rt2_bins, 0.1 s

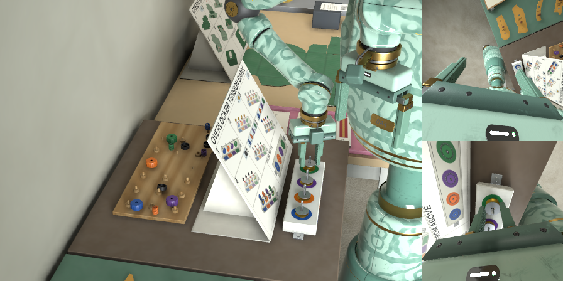R 57 -259 55, 0 0 -100, -86 52 0, 31. L 389 134 467, 0 0 -100, 0 -100 0, 110. Base. Camera 1264 729 1080, -56 -64 -53, -75 66 -1

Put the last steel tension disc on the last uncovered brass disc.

0 128 128 126 128 128 128 204 128 128 128 128 128 128 0 128 128 128
